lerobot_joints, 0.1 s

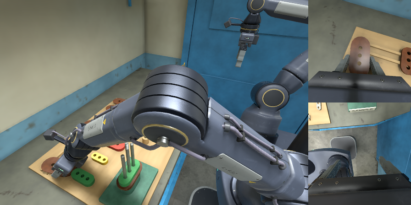R joints -3 -31 -3 113 -22 97 -2, 199 -320 288, 0 0 -100, 0 -100 0, 110. L joints 11 47 1 83 -73 19 -119, 675 323 28, 60 15 -78, 24 -97 0, 57. Torso joints 500. Base. Camera 250 502 534, 34 -76 -56, -91 -42 2
{"right_j1.pos": -3.3, "right_j2.pos": -30.5, "right_j3.pos": -2.6, "right_j4.pos": 112.9, "right_j5.pos": -21.5, "right_j6.pos": 97.5, "right_j7.pos": -1.8, "right_grip.pos": 100, "left_j1.pos": 10.7, "left_j2.pos": 46.7, "left_j3.pos": 1.4, "left_j4.pos": 83.0, "left_j5.pos": -72.6, "left_j6.pos": 19.1, "left_j7.pos": -119.4, "left_grip.pos": 52, "t1.pos": 500.4, "forward.pos": 0.0, "left.pos": 0.0, "turn_left.pos": 0.0}

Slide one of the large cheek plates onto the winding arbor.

{"right_j1.pos": -3.3, "right_j2.pos": -30.6, "right_j3.pos": -2.6, "right_j4.pos": 112.9, "right_j5.pos": -21.5, "right_j6.pos": 97.5, "right_j7.pos": -1.8, "right_grip.pos": 100, "left_j1.pos": 11.0, "left_j2.pos": 45.4, "left_j3.pos": 2.8, "left_j4.pos": 83.2, "left_j5.pos": -71.1, "left_j6.pos": 20.4, "left_j7.pos": -120.9, "left_grip.pos": 42, "t1.pos": 500.5, "forward.pos": 0.1, "left.pos": 0.0, "turn_left.pos": 0.0}
